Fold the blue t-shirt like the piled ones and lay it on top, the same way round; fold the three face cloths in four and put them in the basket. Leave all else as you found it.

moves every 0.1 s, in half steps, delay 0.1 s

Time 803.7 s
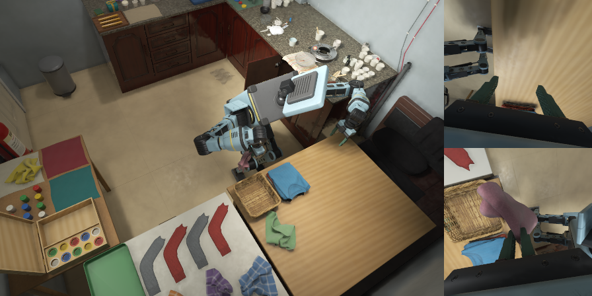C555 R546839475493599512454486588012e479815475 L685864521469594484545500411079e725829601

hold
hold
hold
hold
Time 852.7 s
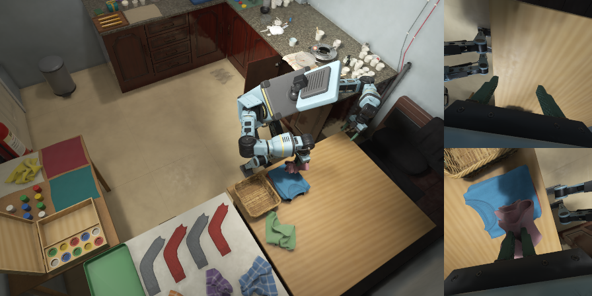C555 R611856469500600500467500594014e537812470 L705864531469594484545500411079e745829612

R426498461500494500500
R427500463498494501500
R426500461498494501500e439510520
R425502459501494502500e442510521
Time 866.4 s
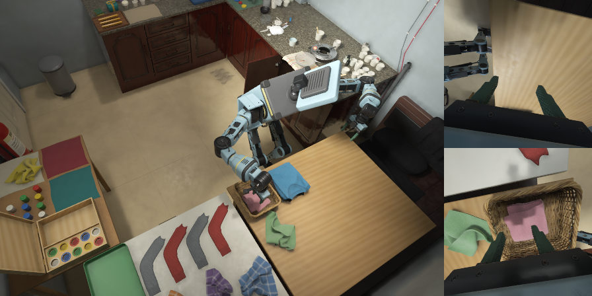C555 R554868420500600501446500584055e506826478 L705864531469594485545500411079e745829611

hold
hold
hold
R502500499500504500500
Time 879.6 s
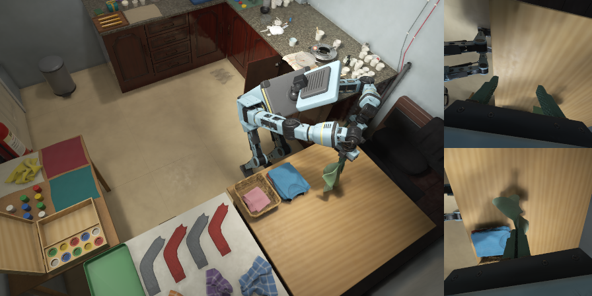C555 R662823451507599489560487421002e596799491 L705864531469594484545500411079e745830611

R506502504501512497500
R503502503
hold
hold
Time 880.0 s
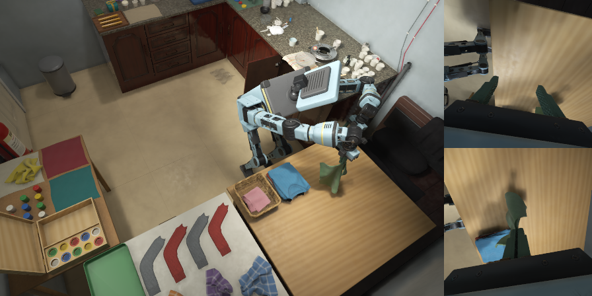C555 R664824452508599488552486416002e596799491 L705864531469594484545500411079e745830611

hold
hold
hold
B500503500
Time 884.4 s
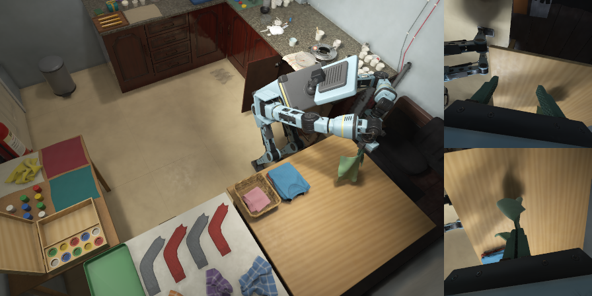C555 R692824465507599488552486415002e624799503 L733864543469594484545500411079e773830624

hold
hold
hold
hold
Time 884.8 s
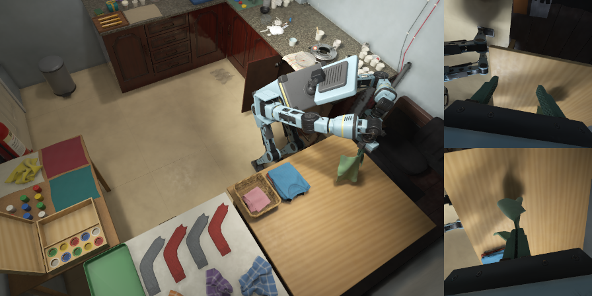C555 R692824465507599488552486415002e624799503 L733864543469594484545500411079e773830624

hold
hold
hold
hold
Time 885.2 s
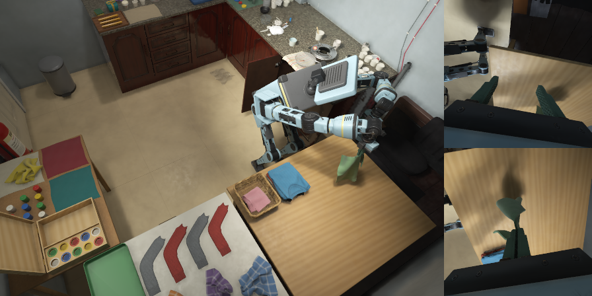C555 R692824465507599488552486415002e624799503 L733864543469594484545500411079e773830624

hold
hold
hold
hold
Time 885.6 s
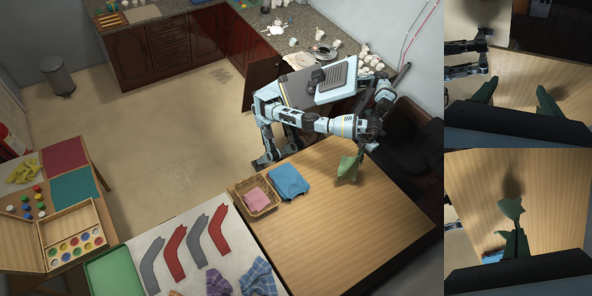C555 R692824465507599488552486415002e624799503 L733864543469594484545500411079e773830624

hold
hold
hold
hold
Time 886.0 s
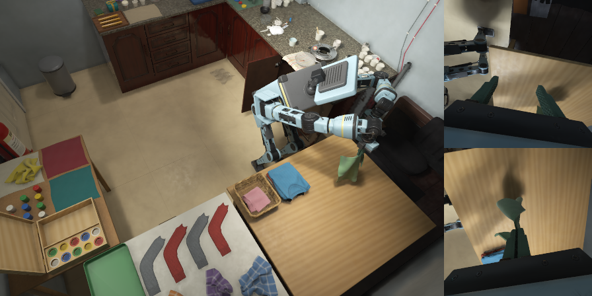C555 R692824465507599488552486415002e624799503 L733864543469594484545500411079e773830624

hold
hold
R496498506500498500500
R493496511500494500500
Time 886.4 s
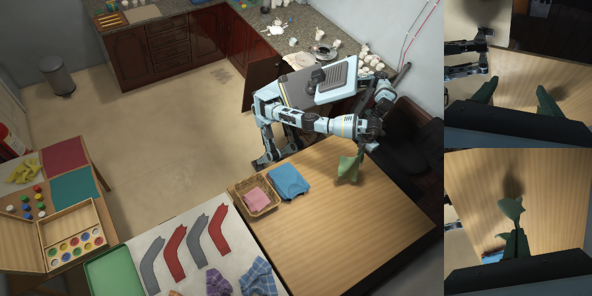C555 R692824465507599488552486416002e624799503 L733864543469594484545500411079e773830624

R491496516501490502500
R488496519503488501500
R486494524503486501500
R480494527503484501500
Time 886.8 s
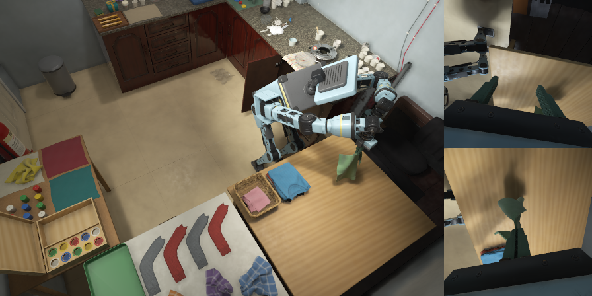C555 R689823469508599490558487420002e620799500 L733864543469594484545500411079e773830624

R479494531503482503500
R477494536503480503500
R475496541503476503500
R473496542503472503500
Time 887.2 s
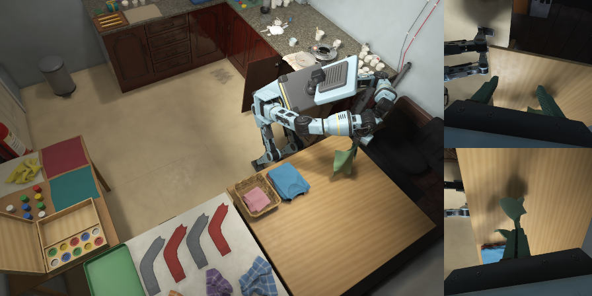C555 R685822476507599492569490429002e613798496 L733864543469594484545500411079e773830624

R472496544504470505500e469494490
R470498547504470505500
R469498550504468505500
R469500550503468503500
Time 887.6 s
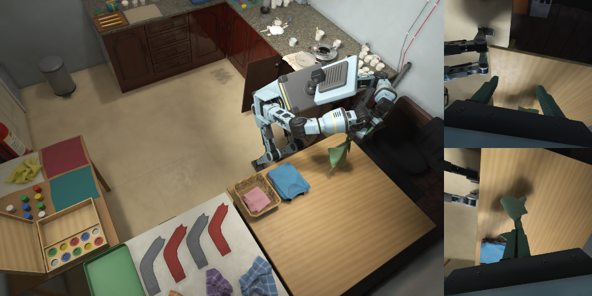C555 R678821486505600496584493445002e606798493 L733864544469594484545500411079e773830624

R468502552503468503500e471496491
R465504555501466504500e465482498
R464506558501466504500e467486497
R464510558501466504500
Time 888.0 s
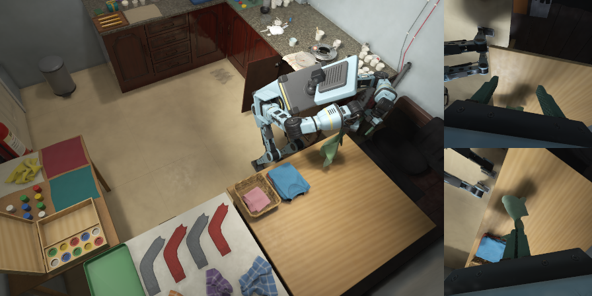C555 R671822497503600498595496468002e599796491 L733864543469594484545500411079e773830624

R467512550501466504500
R473514542501466504500
R482516528501470504500
R492520514501474504500
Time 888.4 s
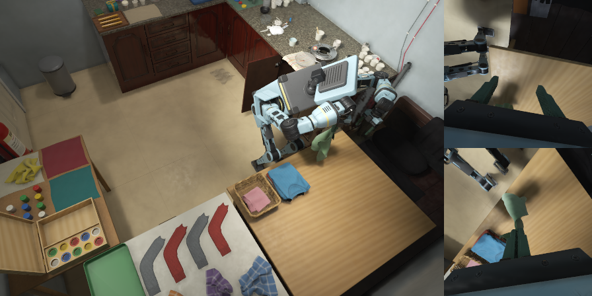C555 R664825508501600499600499492002e595797490 L733864543469594484545500411079e773830624

R503532497503484501500
R513544483
R520556467e504518492
R526560461e503508497
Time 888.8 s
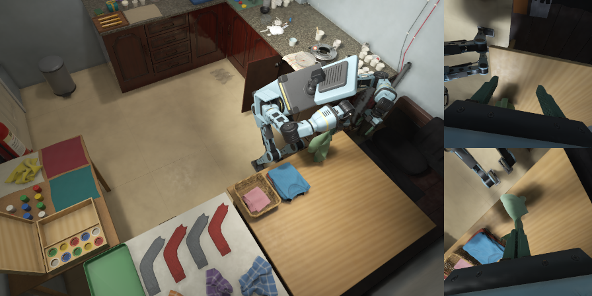C555 R666833506500600501600500502002e595802487 L733864543469594484545500411079e773830624

R526558461e507514495
R522556462e510524492
R520552463
R521550465
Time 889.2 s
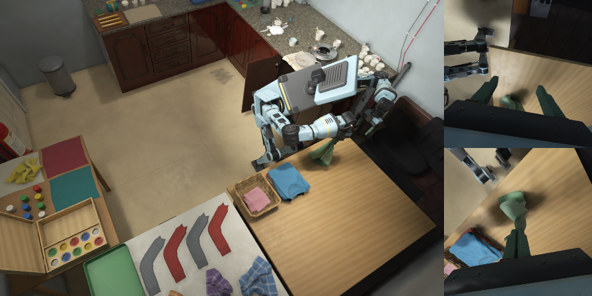C555 R671846498500600500600500502002e596806486 L733864543469594484545500411079e773830624

R521548465
R521548465
R520546463
R520546463
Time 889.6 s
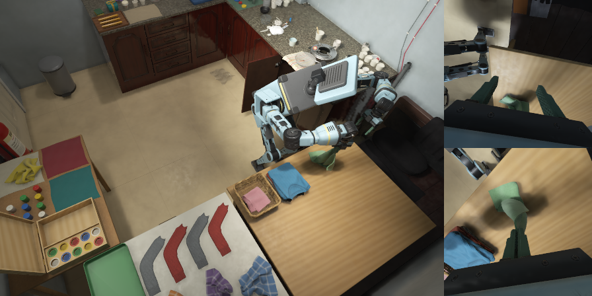C555 R675856490500600500600500502002e599812485 L733864543469594484545500411079e773830624

R522546462
R524546461
R524546459e522520503
R525546459
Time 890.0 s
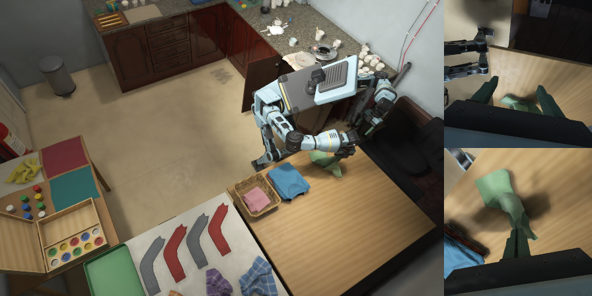C555 R680866481500600500600500502002e603818484 L733864543469594484545500411079e773830624

R525544457
R525546459
R524542459
R521536465
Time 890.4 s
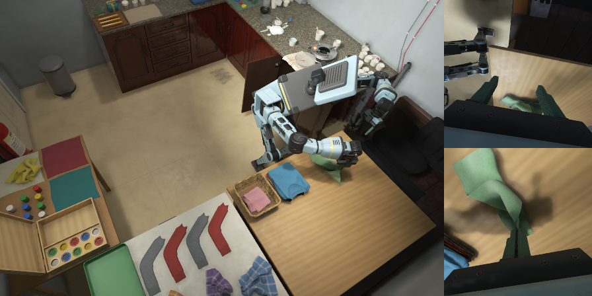C555 R686876472500600500600500502002e609824486 L733864543469594484545500411079e773830624

R520530467496500499500
R518528472494500500500
R516522475494500500500
R513518478496500499500
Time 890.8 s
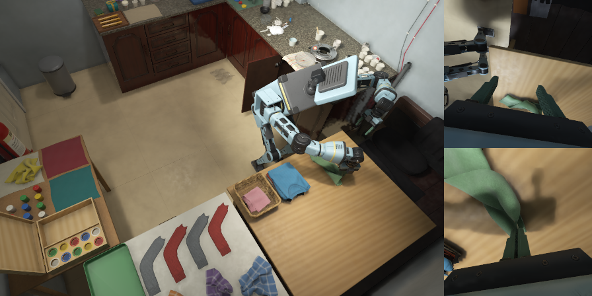C555 R690883466499600497600501502002e615828488 L733864543469594484545500411079e773830624

R513516483496500499500
R510514486496500499500
R506506493
R501502497
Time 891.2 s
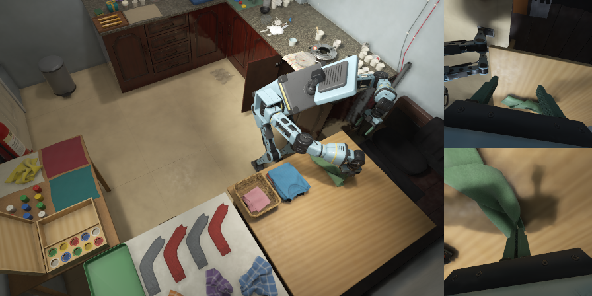C555 R692886462500600494600500502002e619830490 L733864543469594484545500411079e773830624

hold
hold
R502502495497500499500
R504504492
R504504494
